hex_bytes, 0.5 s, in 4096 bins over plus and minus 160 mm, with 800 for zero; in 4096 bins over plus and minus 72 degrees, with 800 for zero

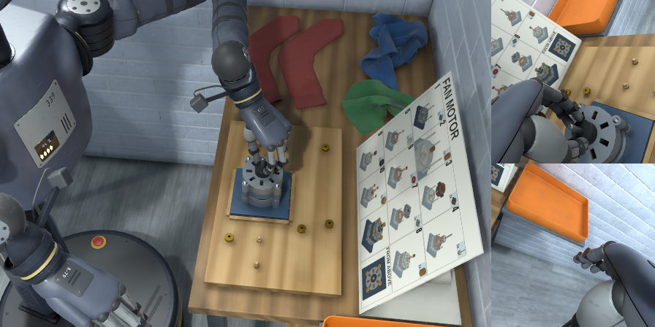R -197 771 353, 0 100 0, 92 0 -38, 96, tips 15 -12 123, 21 106 124, 4 106 125, -13 107 122, -28 104 102. L 35 918 751, 0 100 0, -71 0 71, 21, tips 15 -30 125, 23 -65 126, 6 -65 126, -10 -40 66, -21 -39 59. Camera 1049, 0 78 63, 100 0 0

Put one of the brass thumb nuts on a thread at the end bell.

7FF8008008008008000008008008008008008008008008008008008008008008008E07C7790800800800B328018357FE8017DF8078007CB800800800800800800800
